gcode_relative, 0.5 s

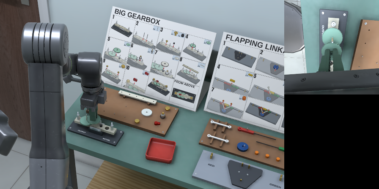R 502 100 76, 0 0 -100, 99 15 0, 5. Base. Camera -545 -489 1195, 71 28 -65, 38 -92 2

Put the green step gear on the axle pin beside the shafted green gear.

G91 G1 X-0.2 Y-0.4 Z-4.8 A0.0 B0.0 C4.8 S0.4
